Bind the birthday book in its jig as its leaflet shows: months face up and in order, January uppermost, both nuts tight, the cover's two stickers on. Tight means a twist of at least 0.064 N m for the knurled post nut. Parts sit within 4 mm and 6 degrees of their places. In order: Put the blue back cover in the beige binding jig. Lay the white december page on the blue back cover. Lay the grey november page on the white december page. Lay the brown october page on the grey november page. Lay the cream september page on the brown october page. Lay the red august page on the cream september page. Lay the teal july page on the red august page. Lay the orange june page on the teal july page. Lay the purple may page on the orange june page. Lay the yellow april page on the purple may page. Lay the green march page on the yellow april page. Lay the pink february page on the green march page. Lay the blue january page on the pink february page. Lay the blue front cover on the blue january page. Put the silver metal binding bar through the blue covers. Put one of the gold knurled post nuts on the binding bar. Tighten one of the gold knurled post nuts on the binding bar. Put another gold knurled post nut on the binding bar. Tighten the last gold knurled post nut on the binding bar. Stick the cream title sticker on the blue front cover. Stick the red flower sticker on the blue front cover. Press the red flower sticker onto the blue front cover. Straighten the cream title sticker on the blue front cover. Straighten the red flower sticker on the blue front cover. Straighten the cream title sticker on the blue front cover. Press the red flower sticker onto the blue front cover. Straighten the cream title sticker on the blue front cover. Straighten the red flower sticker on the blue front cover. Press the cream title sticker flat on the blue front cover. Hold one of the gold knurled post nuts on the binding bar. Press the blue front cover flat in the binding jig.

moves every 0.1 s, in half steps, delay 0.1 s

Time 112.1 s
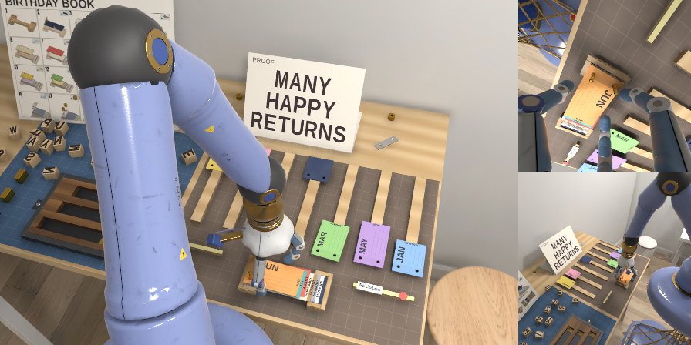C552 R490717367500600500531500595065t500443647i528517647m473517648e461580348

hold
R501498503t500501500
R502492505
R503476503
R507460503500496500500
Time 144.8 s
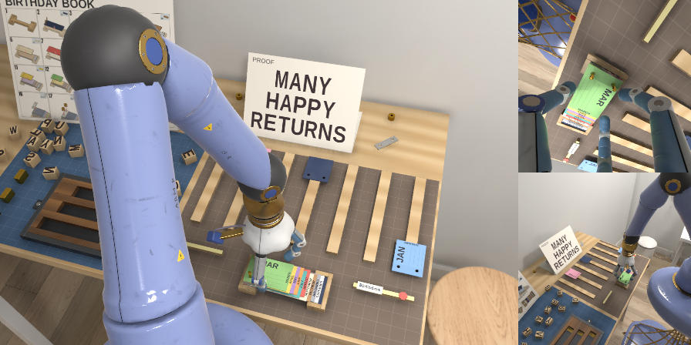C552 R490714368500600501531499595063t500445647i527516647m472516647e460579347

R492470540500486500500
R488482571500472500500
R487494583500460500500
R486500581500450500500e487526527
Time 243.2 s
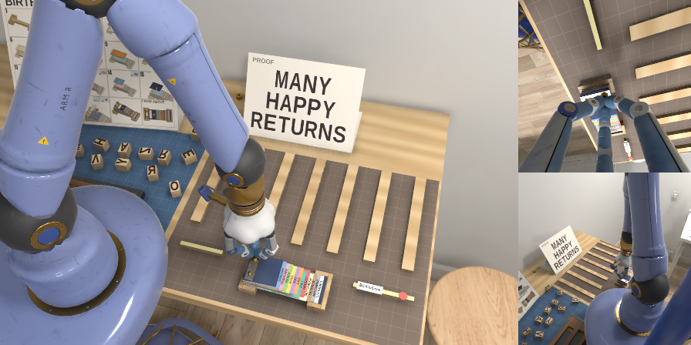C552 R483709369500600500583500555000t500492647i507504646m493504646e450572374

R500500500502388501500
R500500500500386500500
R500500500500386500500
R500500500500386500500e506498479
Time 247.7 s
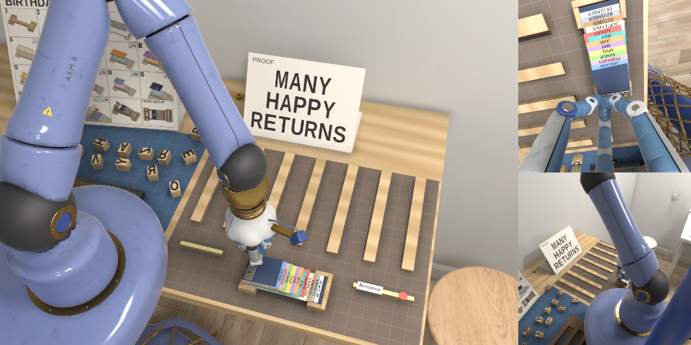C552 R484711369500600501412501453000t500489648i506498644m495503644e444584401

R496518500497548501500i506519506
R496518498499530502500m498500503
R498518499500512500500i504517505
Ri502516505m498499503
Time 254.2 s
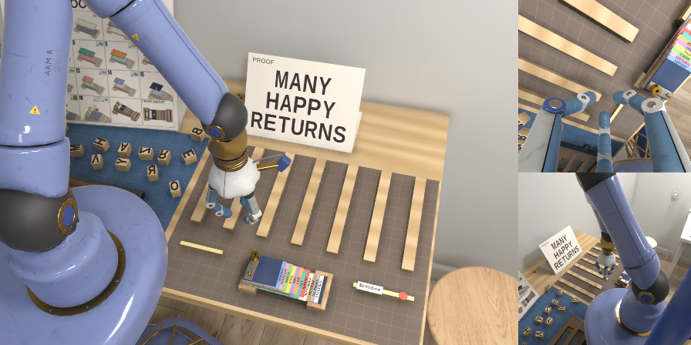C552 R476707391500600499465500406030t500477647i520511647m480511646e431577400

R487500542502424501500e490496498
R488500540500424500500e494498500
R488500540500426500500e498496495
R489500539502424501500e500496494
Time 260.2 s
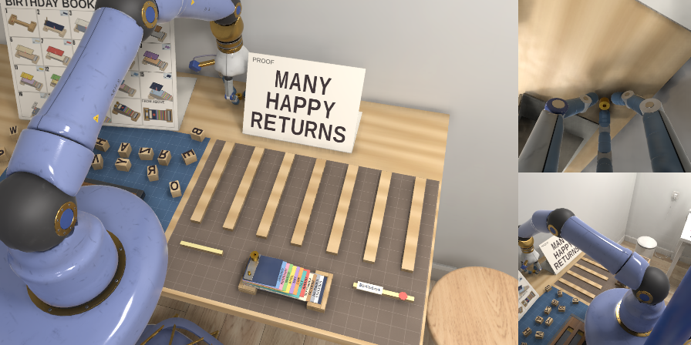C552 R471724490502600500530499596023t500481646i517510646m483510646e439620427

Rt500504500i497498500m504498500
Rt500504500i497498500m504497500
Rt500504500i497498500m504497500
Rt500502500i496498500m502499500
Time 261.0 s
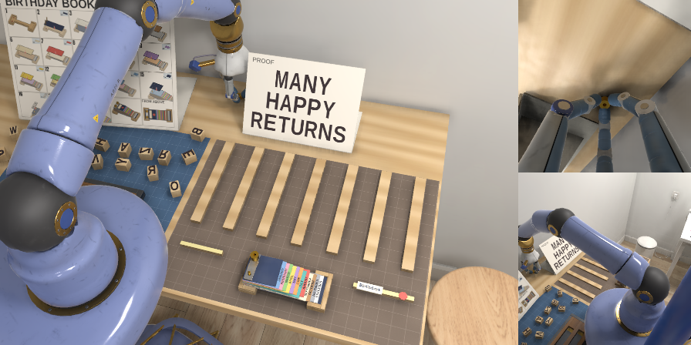C552 R471724490502600500530499596012t500486647i513507646m489507647e439620427

R500498500
R498482499i491495495m510493494
R492464494
R472452473
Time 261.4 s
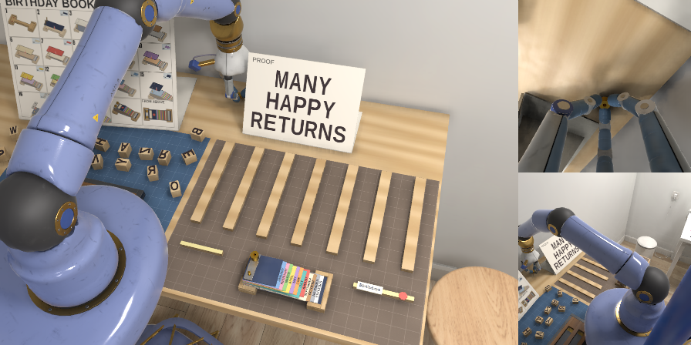C552 R471722490502600500530499596011t500487646i512507646m489507646e438619426

R456450449
R455460421
R460472397
R466480387
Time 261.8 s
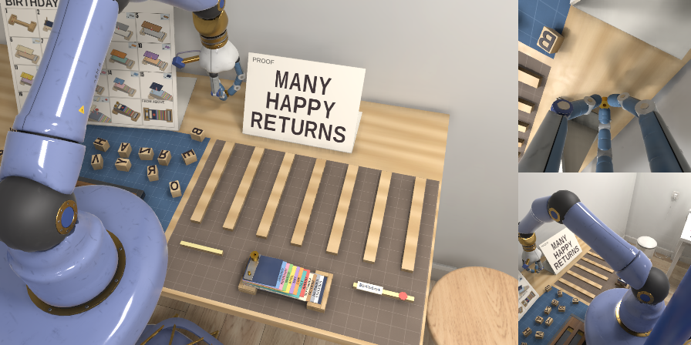C552 R464713482503600501530498596011t500487646i512507646m489506646e433601420

R471482386497498501500
R482484385497494501500
R494488383497488501500
R506492390497472501500
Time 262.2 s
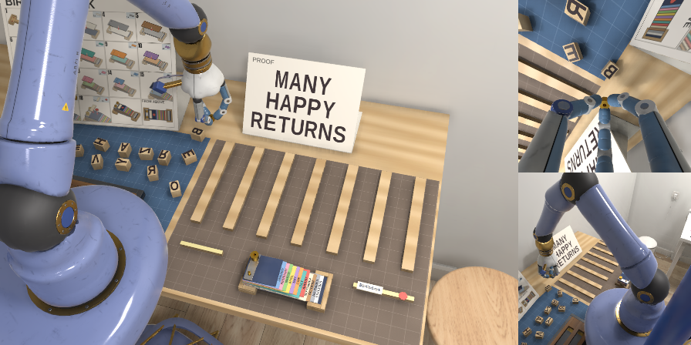C552 R457709458503600501528498596011t500487646i512507646m489506646e430584407

R517494401497458501500
R523496408497452501500
R524496410497448501500
R524498415497444501500
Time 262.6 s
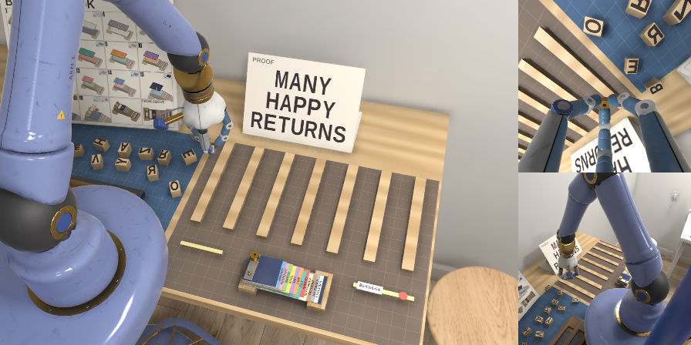C552 R461707432502600502500498600011t500486646i512507646m489506646e436576395

R523498417497442501500
R523496418497440501500
R523496418497440501500
R523498418497442501500
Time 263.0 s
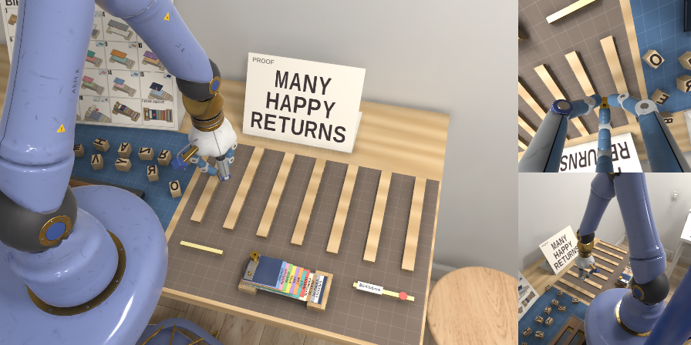C552 R466707413501600502457499590011t500486646i512507646m489506646e443572383

R522498420497442501500
R521498418497444501500
R521496416499446502500
R526496411500448500500
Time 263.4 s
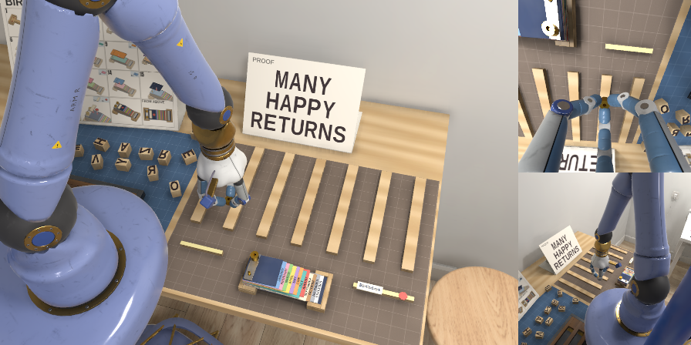C552 R471707395500600501422500563011t500486646i512507646m489506646e449569370

R527496407498452499500e508494445
R527496403498464499500e503496445
R525500407498478499500
R519508432498490499500
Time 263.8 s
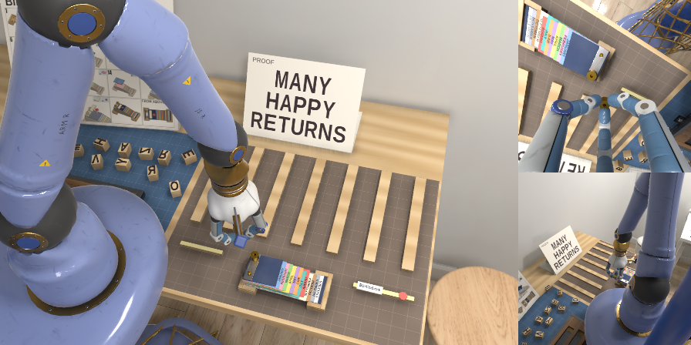C552 R476706377500600501406499534011t500486646i512507646m489506646e451568356

R509516467
R503514486
R503508493
hold
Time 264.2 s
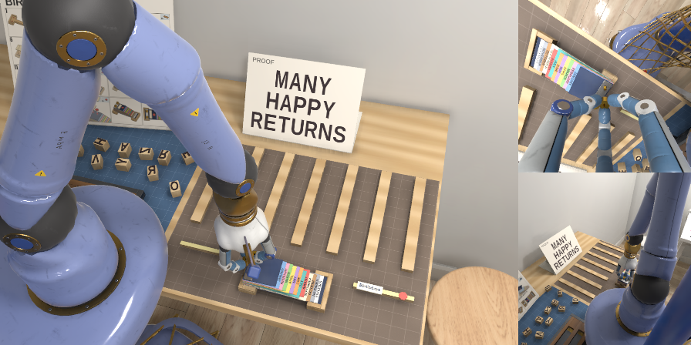C552 R480709364500600500404500528011t500486646i512507646m489506646e455570351

hold
R500500500
hold
hold
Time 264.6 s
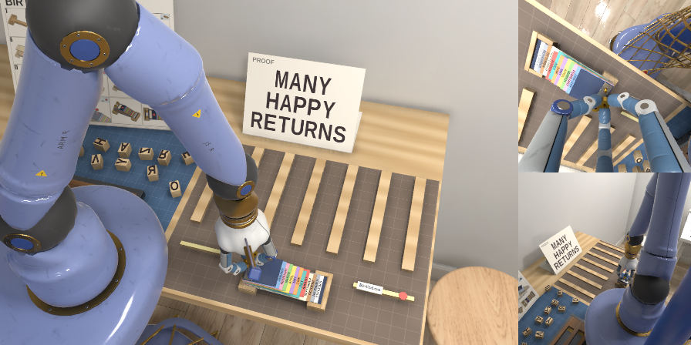C552 R480709364500600500404500528011t500486646i512507646m489506646e455570351

R501502492
R501506483
R502508486
R501508492
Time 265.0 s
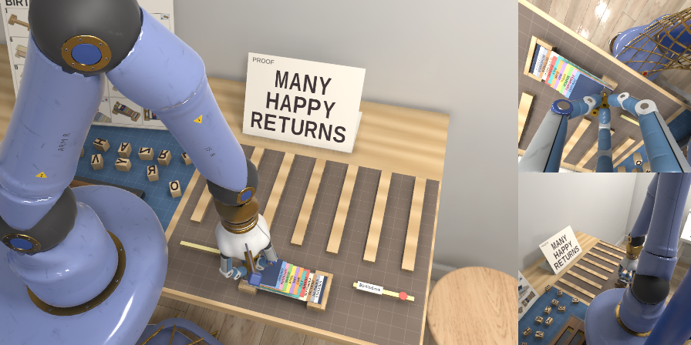C552 R480710362500600500404500528011t500486646i512507646m489506646e456570350

R500506496t500508496m509493495
R499504497
hold
R501502498
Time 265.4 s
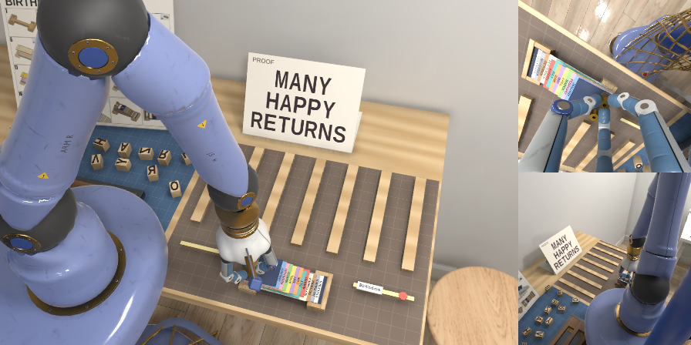C552 R480711361500600500404500528011t500487646i512507645m489506646e457571350

R501502498
R503502499
R502502501
R501502503
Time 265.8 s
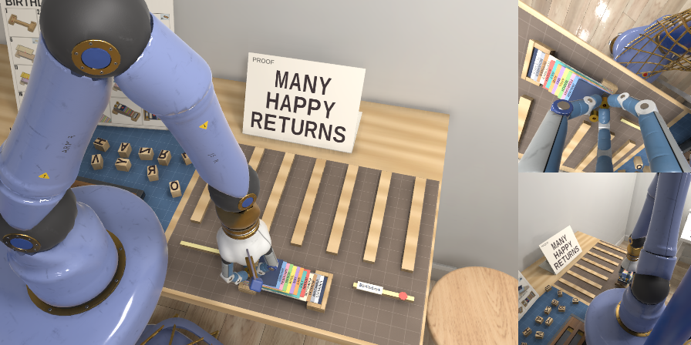C552 R481712361500600500404500528011t500487646i512507645m488506646e458572350

hold
R499500502
R499504502
R498504499
hold
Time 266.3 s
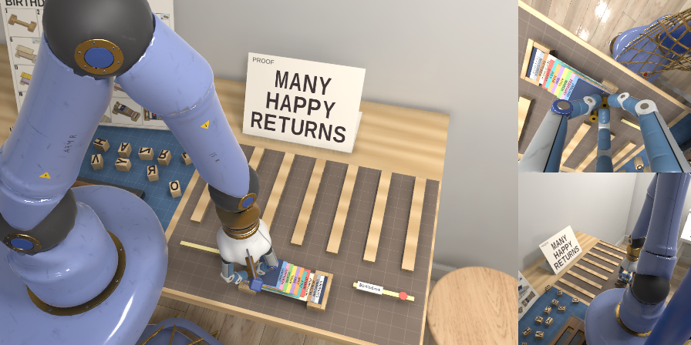C552 R481712361500600500404500528011t500487646i512507645m489506646e458572351

R500504500
Ri493494496m511494494
hold
R500504500500506500500
R501504498500546500500
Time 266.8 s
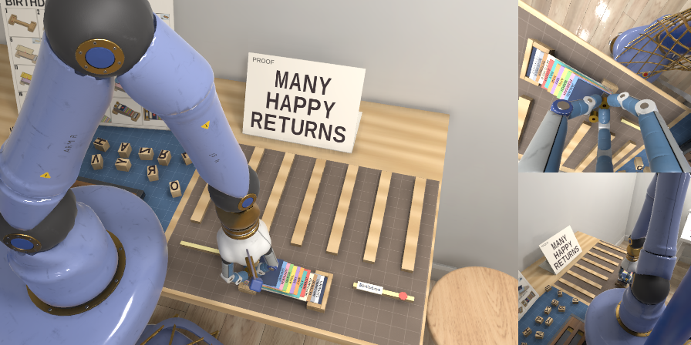C552 R481712361500600500404500528011t500487646i512506645m489506646e458572351

R499504497500588500500
R499504497500606500500i491496496m509493495
R499504497499610502500
R499504497499610502500
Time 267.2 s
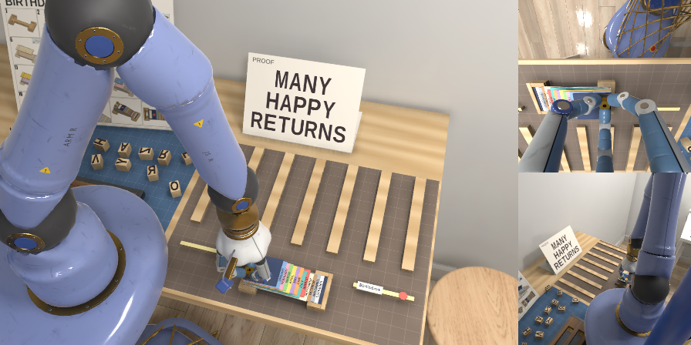C552 R481712361501600500433500574011t500487646i512506645m489507646e458572354

R499504497500610500500
R499504497500612500500
R499504497499612502500
R498504499499610502500
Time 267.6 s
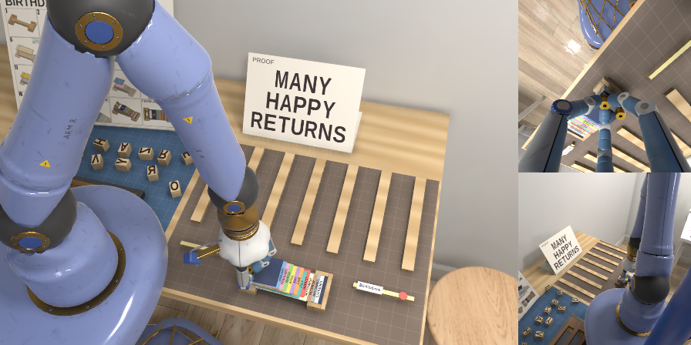C552 R481712361500600500521500598011t500487645i512507646m489507646e457572358

R498504499500610500500
R497504497498610499500
R499504497499610502500e498506536
R498504499499612502500
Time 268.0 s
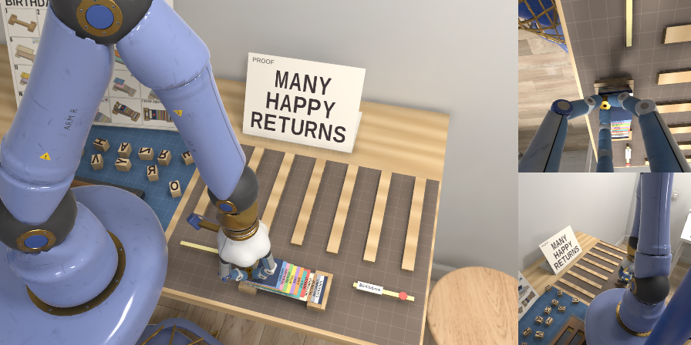C552 R481712361500600500586500551011t500487645i513507646m490507646e456572363

R498504499500612500500
R498504499498610499500i490496495m508491495
R498502499498610499500
R498502499500608500500
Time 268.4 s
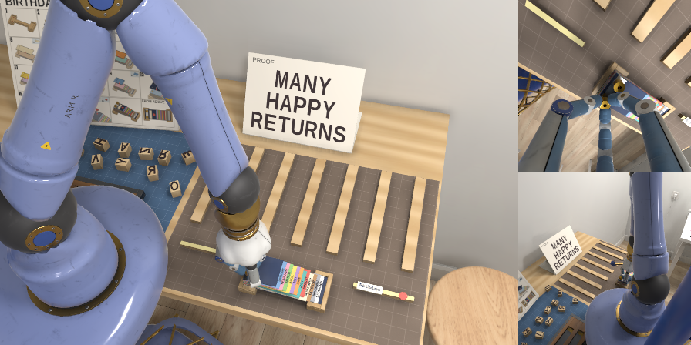C552 R480712361500600500595500469011t500487645i513507646m490507646e455573371

R498504499500610500500
R498502499500612500500
R498502499500610500500
R498504499500610500500
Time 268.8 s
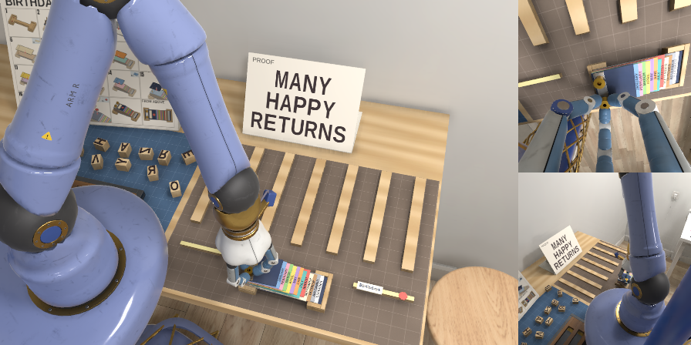C552 R480712361500600500541500409011t500487646i513507645m490506646e453575378

R500504500498610499500
R500502500497612501500
R500502500500610500500
R500504500498610499500
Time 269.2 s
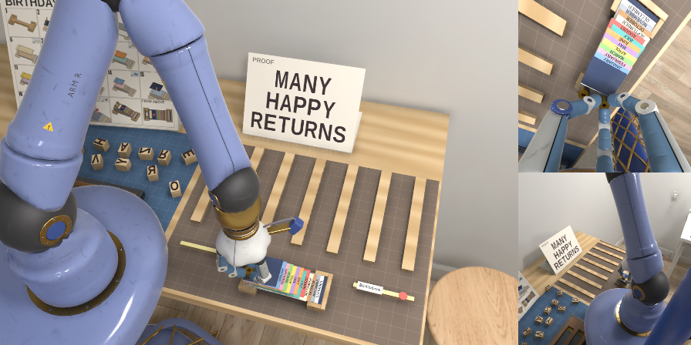C552 R480712361500600500469500405011t500486646i512506645m489506646e452578386

R500504500498610499500
R500502500498610499500
R501502498500612500500
R501504498500610500500
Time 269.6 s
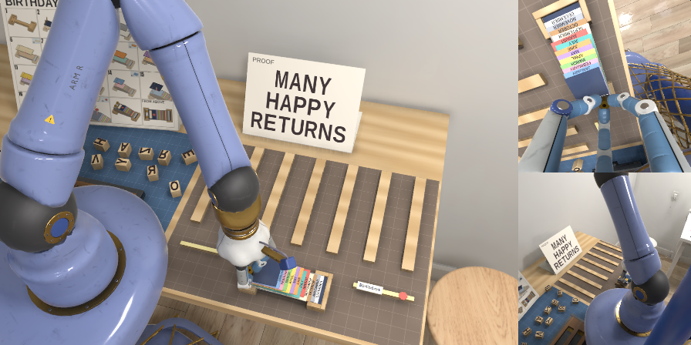C552 R480712361500600500405500469011t500486646i512506645m489506646e450581393

R501504498498602499500
R501504498498562499500
R501502498500522500500
hold
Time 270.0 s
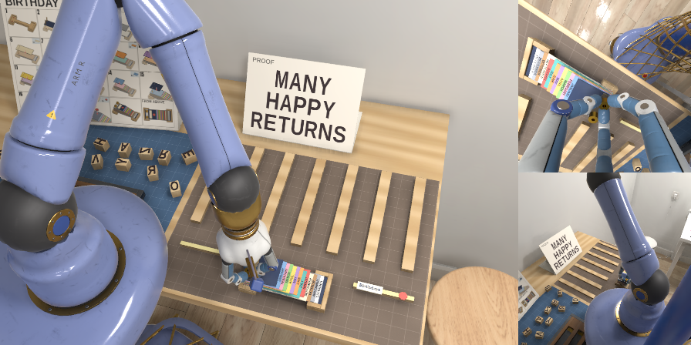C552 R480713361500600500404500527011t500487646i511507645m488505646e449584398

Ri492495496m510493494
Rt500506498i494496497m508495496
Rt500502499i498499499m503498499
Rt500499500i500501500m499500500
R500500500t500499500i501501500m499500500
R500498500t500498500i502501500m499501500
R500494500t500498500m499500500
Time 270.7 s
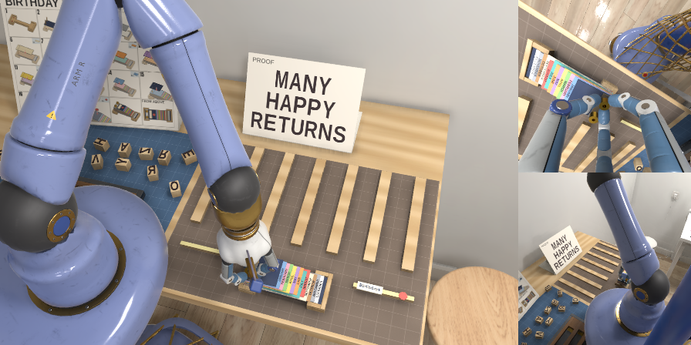C552 R481713361500600500404500527014t500485646i512508645m487507647e449584398

R500490500
R498480499i500499500e483492504
R499476497m499501500e480488502
R500484500t500499500i501500500m498502499
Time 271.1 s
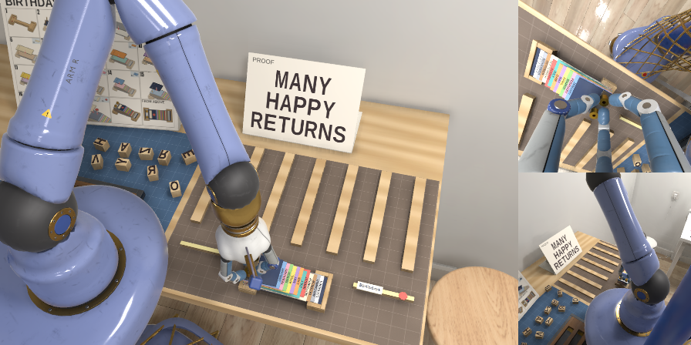C552 R480709361500600500404500527016t500483646i514508645m486507647e447583398

Ri502501501m498502500
R500500500
hold
Rt500499501
hold
Rt500503500i497499500m503499500
Rt500503500
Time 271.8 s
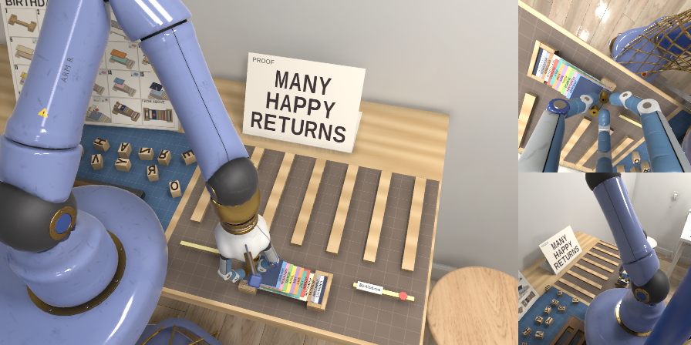C552 R480708361500600500404500527020t500482647i515509646m484509647e445582398

Rt500504500
Rt500504500i498498500m503499500
Ri498498500m503499500
Rt500504500i497498500m503499500
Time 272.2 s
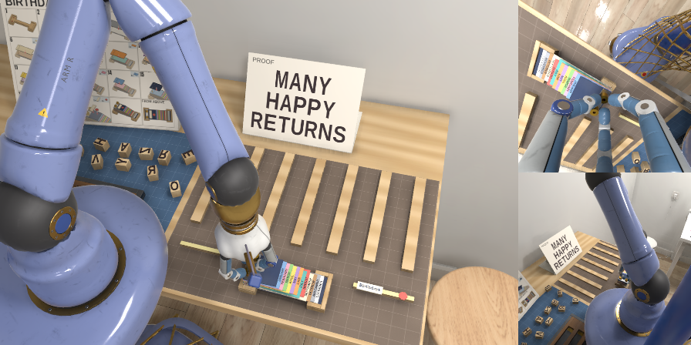C552 R480708361500600500404500527013t500486647i512507646m487508647e445582398

Rt500504500m503498500
Rt500505499i497499500m503498500
Rt500504499i497498500m503498499
Ri497498499m504497498
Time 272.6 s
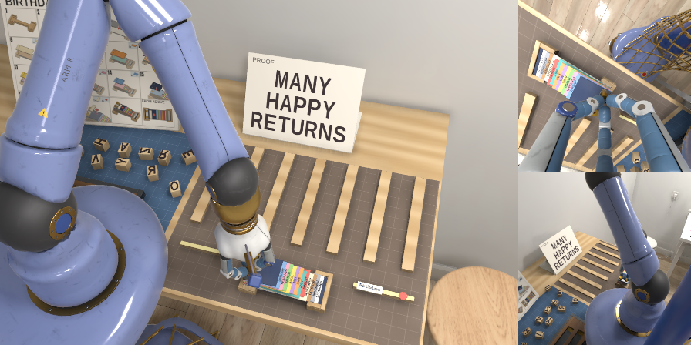C552 R480708361500600500404500527005t500491646i510505646m490506647e445582398

Ri497498499
Rm503498499
hold
R500500500500490500500
R502500501500472500500
